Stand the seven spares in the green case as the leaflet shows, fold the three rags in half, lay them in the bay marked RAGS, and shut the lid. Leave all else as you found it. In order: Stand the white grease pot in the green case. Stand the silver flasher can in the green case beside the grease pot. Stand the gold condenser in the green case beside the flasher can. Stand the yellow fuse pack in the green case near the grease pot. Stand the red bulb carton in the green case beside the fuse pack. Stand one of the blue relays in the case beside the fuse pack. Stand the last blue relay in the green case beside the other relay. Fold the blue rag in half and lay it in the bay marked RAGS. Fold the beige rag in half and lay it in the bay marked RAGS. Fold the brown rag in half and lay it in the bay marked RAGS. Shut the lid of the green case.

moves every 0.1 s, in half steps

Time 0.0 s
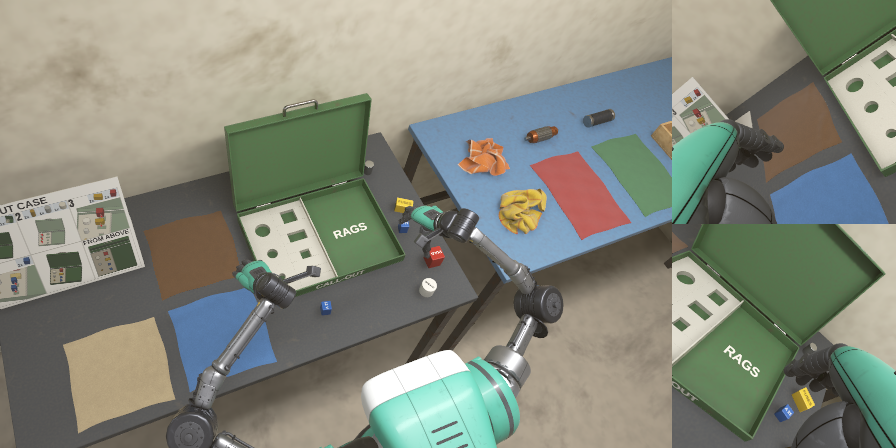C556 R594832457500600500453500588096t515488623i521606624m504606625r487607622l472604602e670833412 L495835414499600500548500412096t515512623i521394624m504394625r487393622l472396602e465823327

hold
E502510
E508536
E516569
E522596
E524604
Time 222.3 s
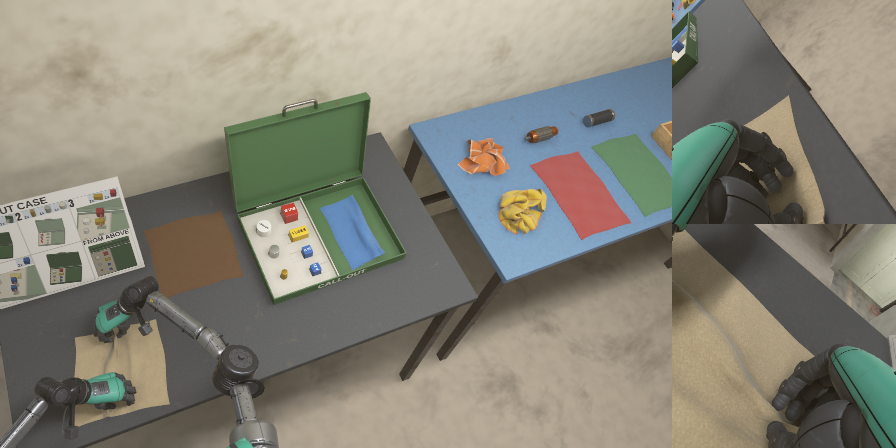C556 R395909411500600500407500464012t516538622i521566625m504565624r488564622l472566610e481859371 L405909362500600501407501464018t516462621i521425625m504432624r488433622l472431609e345857281

Li500511498m500503499l500501500
Ri501501501m500502501 L494508499i500509499r500502500l500502500
Rt500492501m500501501 Lt499511504i500499501m500498501r500501500
Ri501502501 Lt499509503i500500501m500498501
Rt500494501 L500508500t499509503m500498501r500498500l501498500
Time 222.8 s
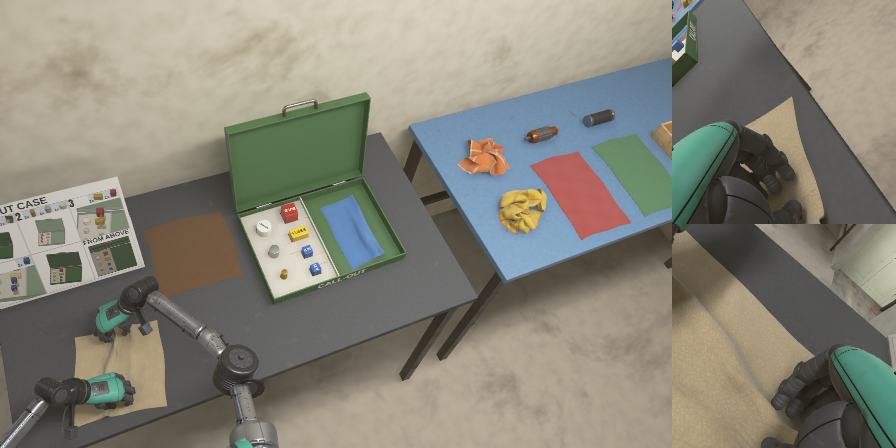C556 R396909411500600500407500464025t515527624i521566625m504567625r488567622l472569610e481859371 L405909362500600501407500464018t516464622i521429625m504433624r488435622l472433609e345857281

Rt500495501 L503508502t499509502m500498501r500496500l501496500
L507506504t500513501i500498500m500494500r500492500l500492500
L507506504t500508501i500500501m500497500r500497500l500497500
L510506504t500512501i500493501m500493501r500495500l500495500
L510504504t500509501i500493501m500496501r500498500l500498500
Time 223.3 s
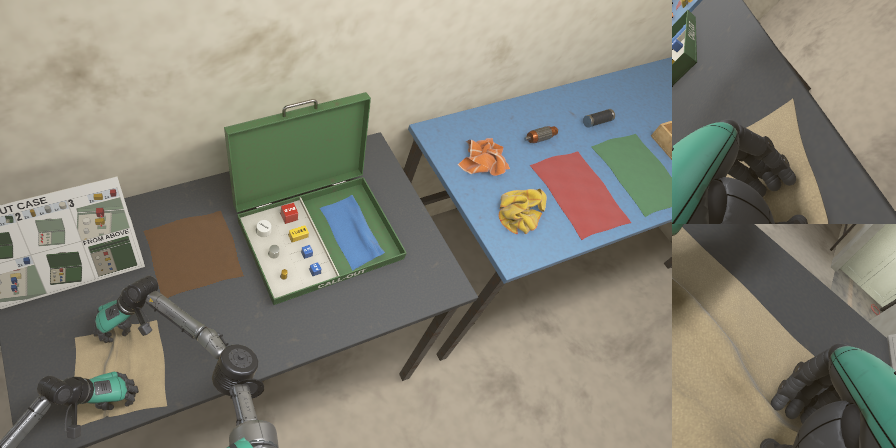C556 R395909411500600501407500464025t515526624i521566625m504566625r488567622l472569610e481859371 L407909362500600500407500464029t515475624i521433625m504429625r488428622l473426609e346857282

Rt499496501i500503501 L511506505t500512500i500487500m500493500r500495500l500495500
Rt499497501 L511506505t500510500i500488500m500493500
Ri500504500m500502501 Lt500508500i500489501
Ri500504500 L502504501t500506500i500492501m500496501
hold
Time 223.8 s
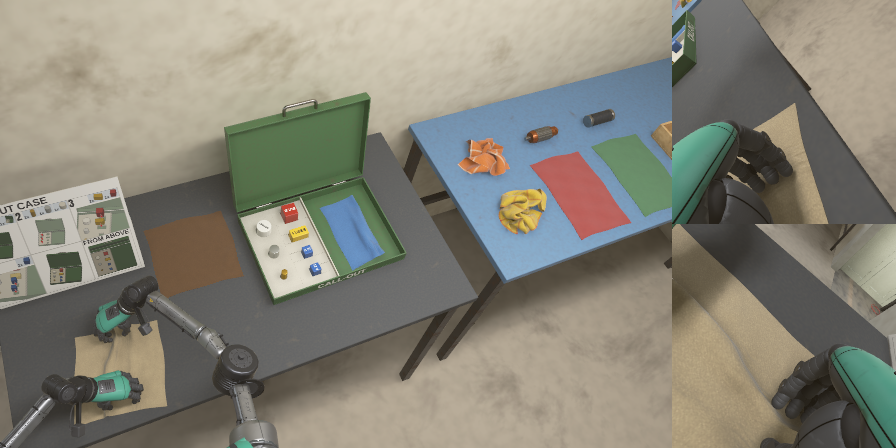C556 R396909411500600501407500464026t515527625i521568625m504567625r488567622l472569610e481859371 L408909363499600500407500464048t515485624i521423625m504422625r488423622l472421609e347857283

Lt500496500i500499500m500499500r500504500l500504500
Lt501488499i500505500m500502500
Ri500501500 Lt501482497i500509499m500504499
Rt500497500 Lt501484497i500510499m500505499r500502500
Ri499500500 Lt500492499r500503500l500503500
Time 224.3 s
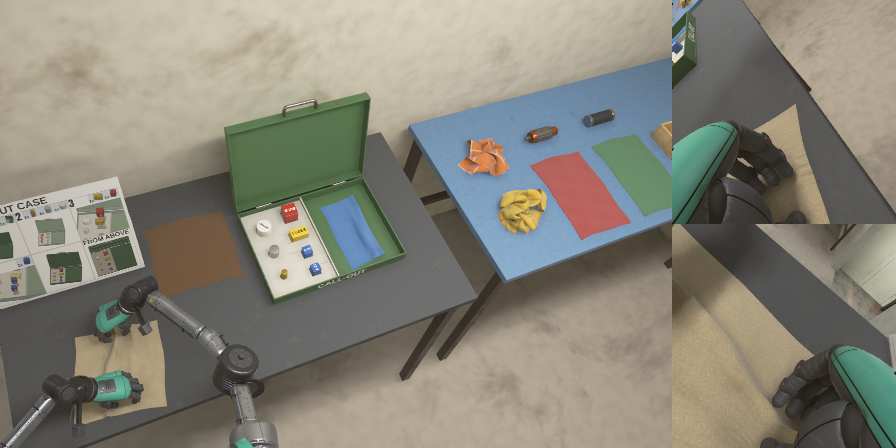C556 R396909411500600501407501464026t515527625i521569625m504567625r488567622l472569610e482859371 L409909363500600501407500464028t516469622i521426625m504425624r488427622l472425609e347857283

Ri500499500m499501500 Lt499513503i500497501m500498501r500496500l500496500
hold
R503510502i500499500 L497506501498500499500i500494501m500498501
Ri500499500 L497508501499500497500t500505500i500496500m500501500r500500499l500501500
Rm500501501 L496508500t500506500r500501500
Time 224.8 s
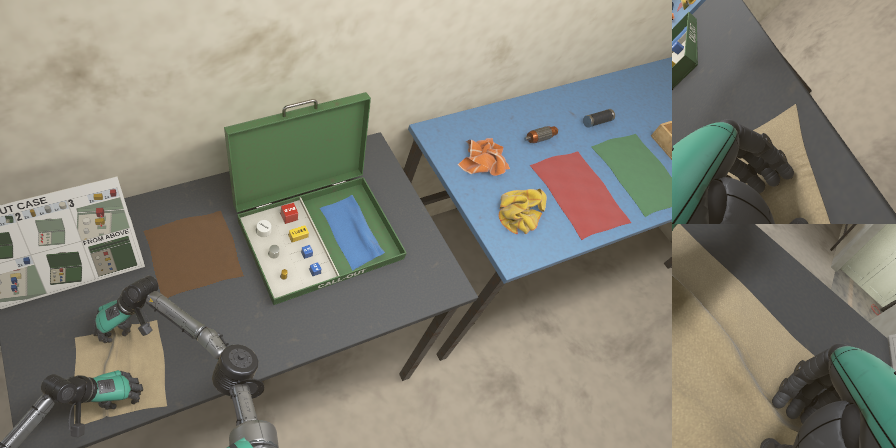C556 R396909411500600501407500464026t515526624i521568625m503567625r488567622l472569610e481859371 L409909363501600500407501464037t515477624i521426625m504424625r488424622l472422610e347857283

Ri500498500 L492506497501500498500t500503500i501500500m500502500r500503500l500501500
Rm501501501 L491506499502500497500t500499500i500502500m500501500r500506500l500505500
L489508498t501494500i500505500m500502500
L489508498499500497500t501488498i500509499m500503499
Ri500498500 L492508497499500497500t501487497i500509498m500504499r500502500l500502500
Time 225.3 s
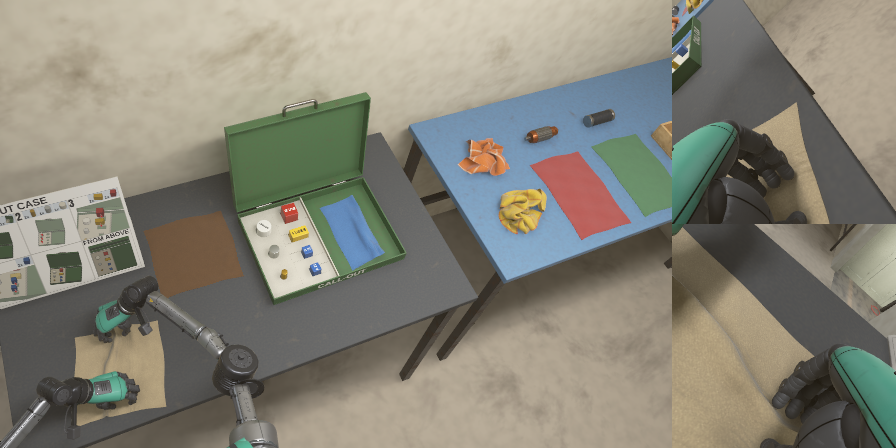C556 R395909411500600501407500464026t515526624i521568626m504567625r488567622l472569610e481859371 L407909363503600502407503464028t516471623i521428625m504427625r488430621l472428610e346858281

Ri500498500 L494508498500500496500t501488497i500508498m500504499r500503500l500503500
L492506497i500508499m500504500r500503500l500504500
Rt499499500i500497499 L489506498r500503500
L489508498500500500500t498514504i500496501m500499501r500499500l500499500
R499500502500500500500 L499500502i500500501m500500501
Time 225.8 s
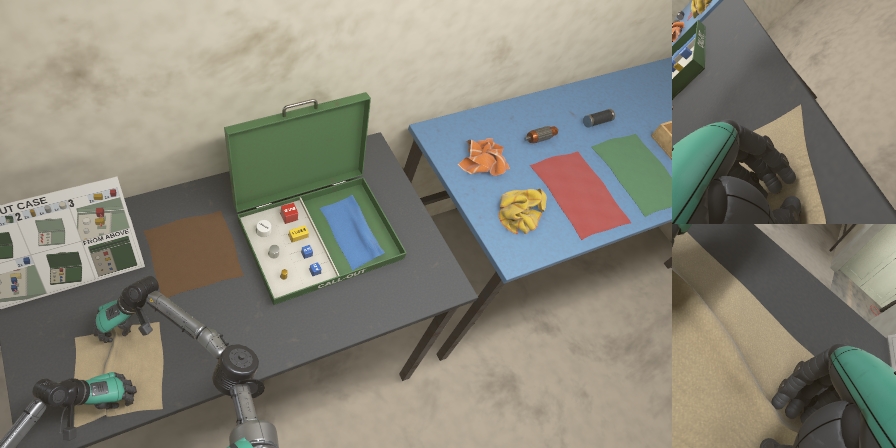C556 R396909411500600501407500464025t515526624i521566625m504567625r488567622l472569610e482859371 L406909362505600502407506464016t516462621i521431625m504432625r488433621l472431610e345859280

Ri500499500m500501500
Ri500501500 Lt499511502i500502500
Rt500501500 Lt499510502
Ri500502500 Lt498511502
Rt500501500 Lt498511502
Rm500499500 Lt498511502
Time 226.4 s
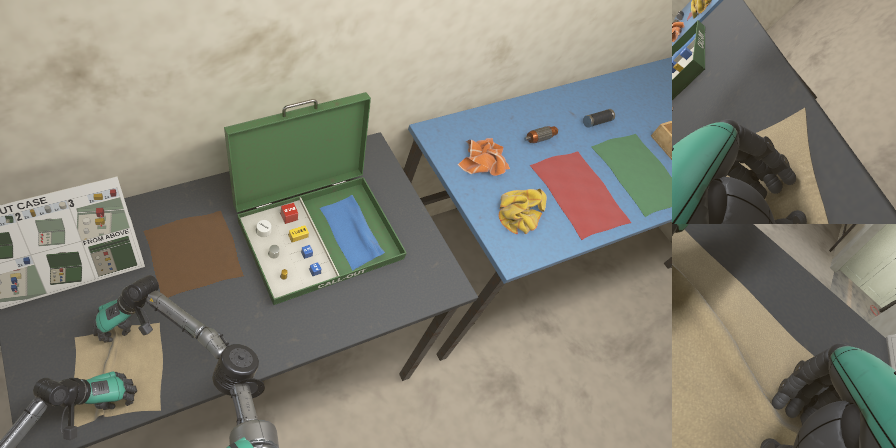C556 R396908412500600500407500464026t515526624i521567625m504568625r488567622l472569610e482859371 L407909363505600502407505464025t515472624i521433625m504432625r488432621l472430610e345859280

Rt500499500i500501500m499500500r500501500l500501500
R500502500499500502500m500501500 Lt498511502
R500506500498500503500m500501500
R500508500
R500510500 Lt499510501
Rt501500500
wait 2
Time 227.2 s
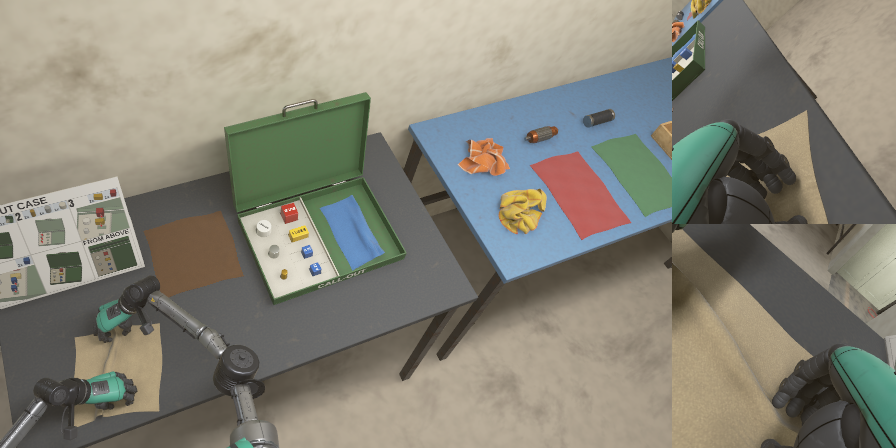C556 R396909412498600500407498464027t515526624i521568625m504568625r488568622l472570610e482859371 L407909363505600502407505464027t515475624i521433625m504432625r488432621l472430610e345858280

Rt501500501
Rt501500500m500499500r500498500l500498500
Rt501505499i500498499m500498499r500495500l500495500
Rt501508498i500496499m500497499r500495500
R498510499t501507499i500497500 Lt500509501
Rt501507499
Rt501506499 Lt500508501
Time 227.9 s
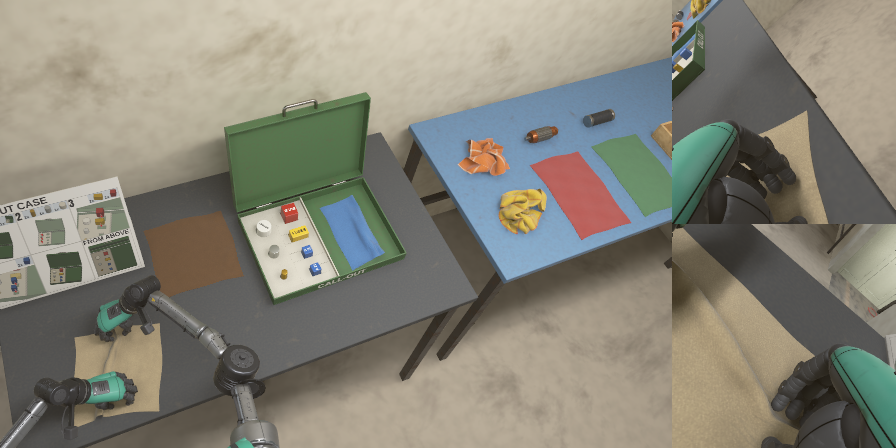C556 R396909412499600500407499464022t515528624i521564625m504565624r488563622l472565610e482859371 L407909363505600502407505464028t515475624i521433625m504432625r488432621l472430610e345858280

Rt501504499r500499500l501499500
R498510499499500502500t501509498i500498499m500498500l501498500
R501508498498500503500t501515496i500494498m500497499r500499500
R503508499t502516496m500497499
R503508499498500503500m500497500r500499500 Lt500507501
R505506503498500503500t501506499i500497500r500498500l500499500
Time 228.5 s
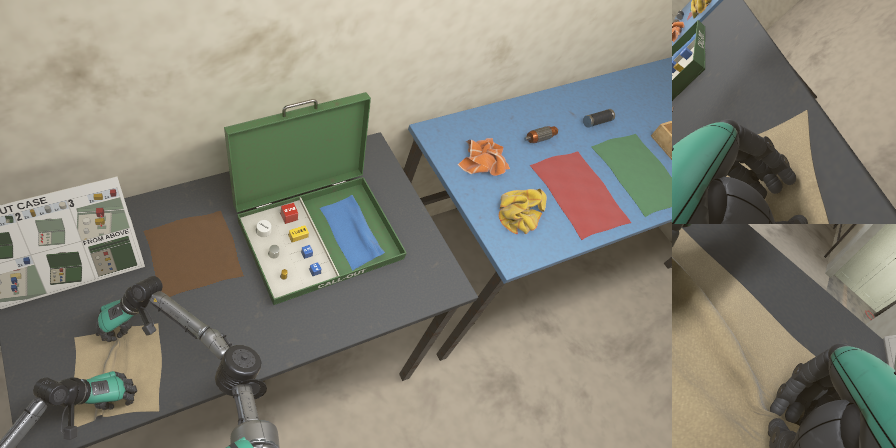C556 R396909412496600499407496464003t517543620i521559623m504562624r488561622l473563610e483860371 L406909363505600502407505464027t515474624i521433625m504432625r488432621l472430610e345858280

R508506503m500498500l500498500
R510508504499500502500t500503500i500497500m500497500r500498500
R510508504i500497499m500495499r500497500l500497500
R510510504t500504499i499496499
R510510504m500494499r500498500l500498500
